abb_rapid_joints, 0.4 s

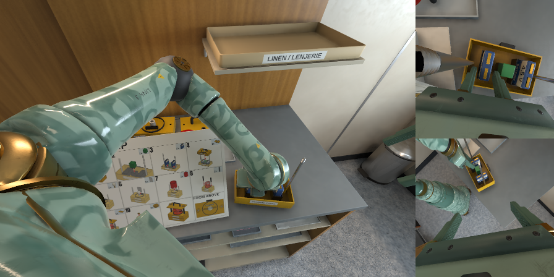R joints 91 24 -81 55 -102 107 70, 572 -122 289, -16 47 -87, 95 31 0, 110. L joints 90 22 -122 106 80 -85 155, 439 136 74, 31 20 -93, 55 -84 1, 36. Torso joints 410. Base. Head 39 46. Camera 106 51 618, 54 44 -72, 63 -78 0
T_ROB_R: MoveAbsJ [90.9,24.0,-80.6,55.3,-101.8,106.8,69.6], vmax, fine, tool0;
T_ROB_R: g_MoveTo 110.0;
T_ROB_L: MoveAbsJ [89.9,22.4,-122.4,106.2,80.2,-84.9,155.2], vmax, fine, tool0;
T_ROB_L: g_MoveTo 36.3;
Set_torso [409.6];
Set_base [0.0,0.0,0.0];
Set_head [39.0,46.0];

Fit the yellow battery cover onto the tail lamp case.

T_ROB_R: MoveAbsJ [90.9,23.9,-80.6,55.2,-101.8,106.8,69.6], vmax, fine, tool0;
T_ROB_L: MoveAbsJ [99.0,25.8,-120.4,114.5,92.4,-90.1,156.2], vmax, fine, tool0;
T_ROB_L: g_MoveTo 42.3;
Set_head [38.9,46.0];
